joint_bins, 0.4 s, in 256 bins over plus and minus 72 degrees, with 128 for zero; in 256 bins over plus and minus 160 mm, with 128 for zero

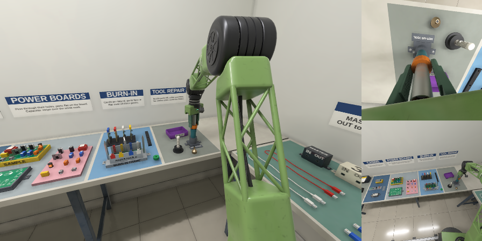R joints 3 24 91 0 65 148, 818 -39 884, 0 0 -100, -49 87 0, 44. Torso joints 288. Base. Head -10 22. Camera 32 178 1248, 91 -16 -37, -17 -99 0

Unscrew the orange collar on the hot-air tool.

128 128 128 128 128 127 83 128 128 128 128 128 128
